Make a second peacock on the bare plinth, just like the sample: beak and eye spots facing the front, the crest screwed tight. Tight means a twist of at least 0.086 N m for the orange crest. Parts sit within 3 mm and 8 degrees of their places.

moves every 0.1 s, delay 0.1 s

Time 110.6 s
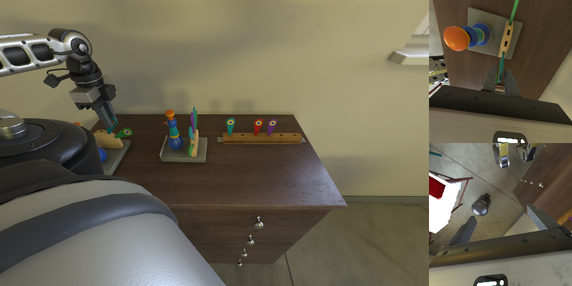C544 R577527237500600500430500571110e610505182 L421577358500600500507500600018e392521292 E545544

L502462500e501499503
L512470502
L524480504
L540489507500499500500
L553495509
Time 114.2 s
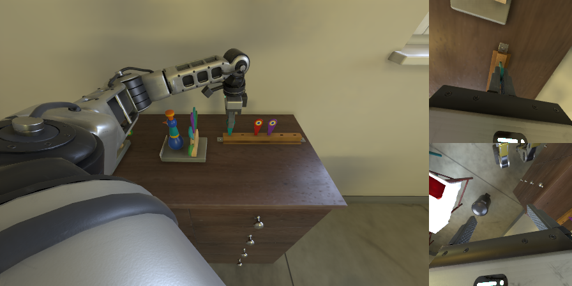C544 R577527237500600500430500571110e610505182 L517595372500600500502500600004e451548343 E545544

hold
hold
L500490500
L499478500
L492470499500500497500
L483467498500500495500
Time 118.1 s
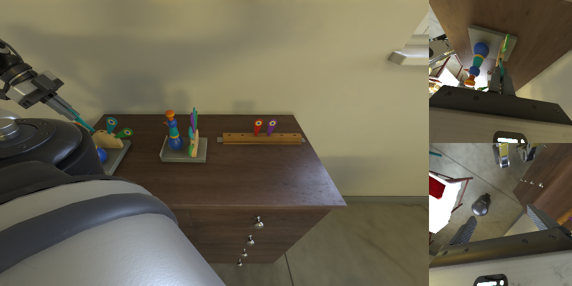C544 R577527237500600500430500571110e610506182 L394577360550587496507500600004e392525295 E545544

L503505499
L502504499
L502504500
L503505500
L503505500
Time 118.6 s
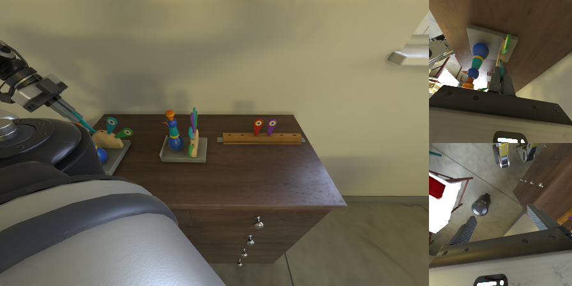C544 R577527237500600500430500571110e610506182 L396579360550587496507500600004e392526294 E545544

L503505500
L503505500
L503505500
L502504500
L501502500
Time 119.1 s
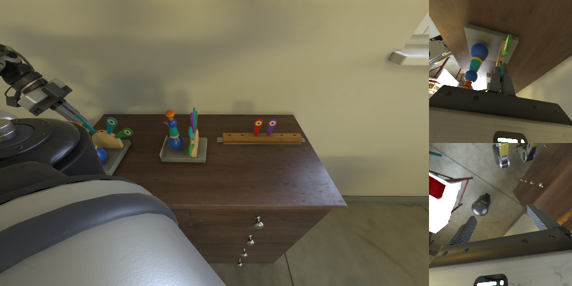C544 R577527237500600500430500571110e610506182 L397582360550587496507500600004e392526294 E545544

L501501500
hold
hold
L500500500
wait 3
L500500500500500500514
hold
hold
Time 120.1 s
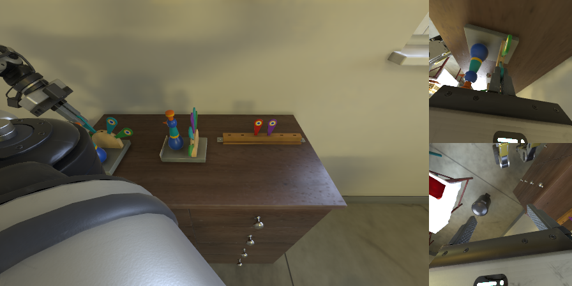C544 R577527237500600500430500571110e610506182 L397582360550587496507500600019e392526294 E545544

hold
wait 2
L494489501
L487476501
L484467501
L487463501
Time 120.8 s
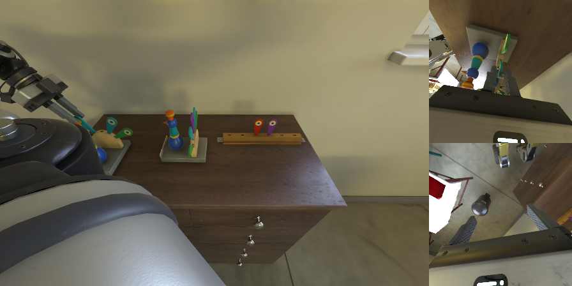C544 R577527237500600500430500571110e610506182 L394575360550587496507500600018e393524296 E545544

L503467504
L522476509
L541486515500499500500e500498502
L555494520e501501504
L561498522e504500510
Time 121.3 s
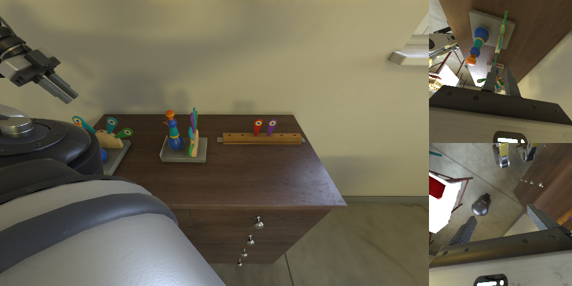C544 R577527237500600500430500571110e610506182 L404562365550587497506500600018e394520298 E545544

L561500522e506502515
L562500519e507504518
L563500516500499499500e508503518
L564500512e509504519
L565499508500499500500e510506520
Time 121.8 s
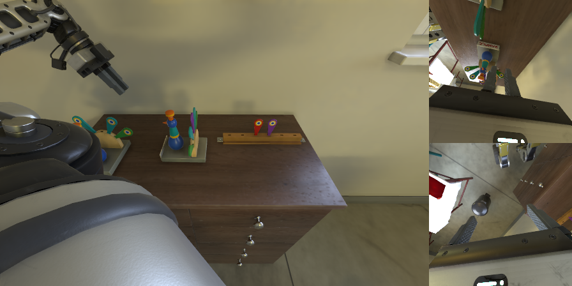C544 R577527237500600500430500571110e610505182 L439561375550587497506501600018e398522308 E545544

L565500503
L565500498
L564500494501499499500
L564500491
L564501490500499500500
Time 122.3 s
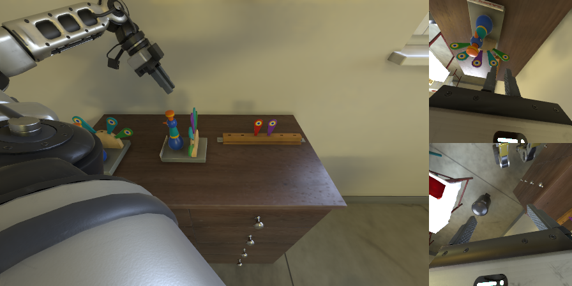C544 R577527237500600500430500571110e610506182 L476561374550587498504500600018e406526320 E545544

L564503490
L564507492
L563511495500499499500
L562516499
L561521502e545517525
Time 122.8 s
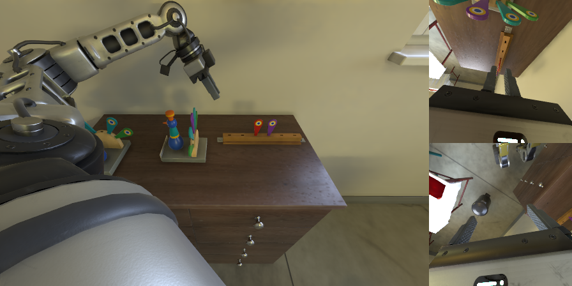C544 R577527237500600500430500571110e610506182 L511565369550587498503500600018e426537336 E545544

L560525504500499500500
L558526505
L553525504
L545522504
L532519504501499500500
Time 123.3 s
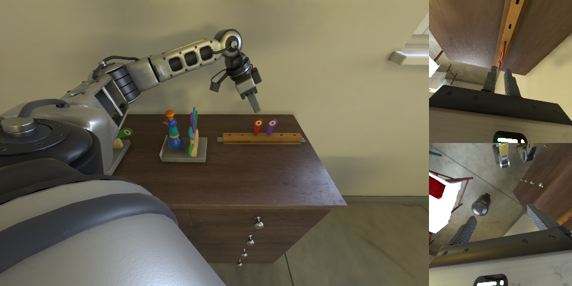C544 R577527237500600500430500571110e610505182 L543578370550587498502501600018e452545344 E545544

L518516502
L507510501
L502503501
hold
hold
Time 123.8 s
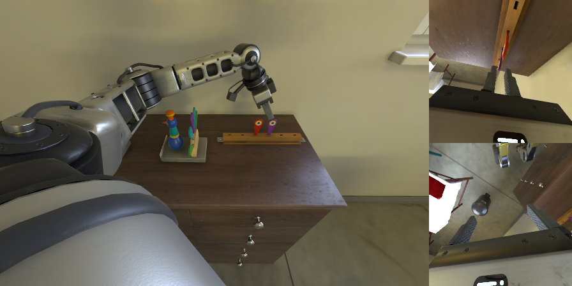C544 R577527237500600500430500571110e610505182 L551584371550587499501500600018e457547344 E545544

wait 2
L504508500
L508515500
L511519500
L511520500
L509517499
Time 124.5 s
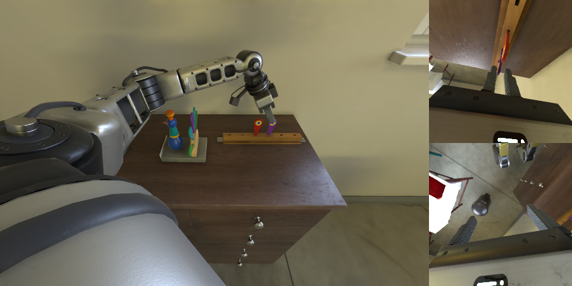C544 R577527237500600500430500571110e610505182 L554590371550587499501500600018e461550344 E545544

L506511500
L503505500
L501502500
hold
L500500500500500500482
